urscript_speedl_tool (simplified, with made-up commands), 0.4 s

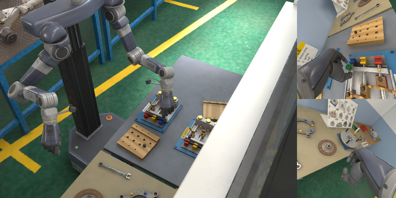R -425 1137 806, 0 100 0, 9 0 -100, 10, tips 18 29 106, 18 65 108, 6 43 74, -10 40 66, -21 39 59. L 68 1287 1155, 0 100 1, 0 -1 100, 19, tips 15 -23 124, 15 -71 125, 6 -43 74, -10 -40 66, -22 -40 59. Base. Camera 1358, -1 71 70, 100 2 0

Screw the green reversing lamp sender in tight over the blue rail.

right: speedl(in_tool([0.000, 0.001, 0.001, 0.00, 0.00, 0.00]), a=5)
right: rq_move(227)
right: set_thumb([0.000, 0.000, 0.000])
right: set_index([0.000, 0.000, 0.000])
right: set_middle([0.000, 0.000, 0.000])
right: set_ring([0.000, 0.000, 0.000])
right: set_little([0.000, 0.000, 0.000])
left: speedl(in_tool([0.002, -0.002, -0.002, 0.01, 0.00, -2.02]), a=5)
left: rq_move(204)
left: set_thumb([0.000, 0.000, 0.000])
left: set_index([0.000, 0.000, 0.000])
left: set_middle([0.000, 0.000, 0.000])
left: set_ring([0.000, 0.000, 0.000])
left: set_little([0.000, 0.000, 0.000])
set_base([0.000, 0.000, 0.000])
